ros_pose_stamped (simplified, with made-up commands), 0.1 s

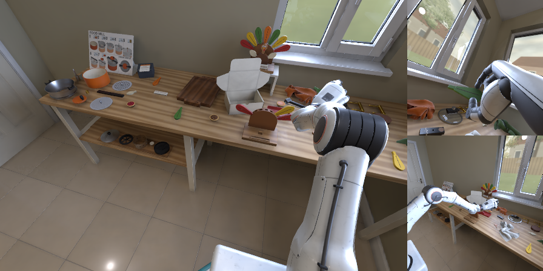R 941 -193 1065, 76 -37 -53, 36 -45 82, 20, tips 24 37 155, 24 92 157, 9 64 89, -15 61 79, -31 59 72. Base. Camera 20 179 1599, 66 19 -72, 28 -96 0
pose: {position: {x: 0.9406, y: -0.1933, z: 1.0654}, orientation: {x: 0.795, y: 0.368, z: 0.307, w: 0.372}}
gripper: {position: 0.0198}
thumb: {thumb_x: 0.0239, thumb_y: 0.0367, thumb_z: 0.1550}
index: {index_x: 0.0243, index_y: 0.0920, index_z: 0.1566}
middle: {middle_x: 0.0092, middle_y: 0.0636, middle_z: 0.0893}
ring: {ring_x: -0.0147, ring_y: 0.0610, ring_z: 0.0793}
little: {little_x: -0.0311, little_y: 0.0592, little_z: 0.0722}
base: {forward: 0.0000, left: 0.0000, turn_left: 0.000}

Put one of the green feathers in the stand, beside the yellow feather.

pose: {position: {x: 0.9521, y: -0.1808, z: 1.0900}, orientation: {x: 0.744, y: 0.421, z: 0.317, w: 0.411}}
gripper: {position: 0.0048}
thumb: {thumb_x: 0.0250, thumb_y: 0.0525, thumb_z: 0.1490}
index: {index_x: 0.0263, index_y: 0.0781, index_z: 0.1505}
middle: {middle_x: 0.0092, middle_y: 0.0629, middle_z: 0.0890}
ring: {ring_x: -0.0150, ring_y: 0.0615, ring_z: 0.0786}
little: {little_x: -0.0304, little_y: 0.0591, little_z: 0.0723}
base: {forward: 0.0002, left: -0.0001, turn_left: 0.000}
